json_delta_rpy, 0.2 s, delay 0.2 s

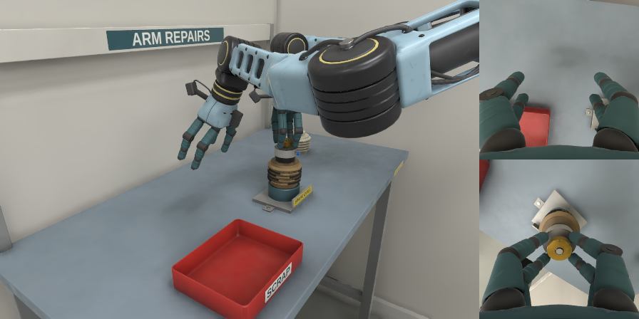R 505 89 162, -1 0 -100, 66 -75 0, 27, tips 18 -22 131, 19 22 131, -19 22 131, -19 -22 131. L 603 283 174, 41 4 -91, 9 -100 0, 97, tips 19 57 131, 19 -57 131, -19 -57 131, -19 57 131. Base. Camera 129 825 438, 53 -76 -37, -82 -57 -1

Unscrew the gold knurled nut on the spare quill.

{"right": {"position": {"x": 0.4, "y": -0.2, "z": -0.7}, "rotation": {"roll": 0.2, "pitch": 0.0, "yaw": -2.6}, "grip": 0.25}, "left": {"grip": 0.88}}
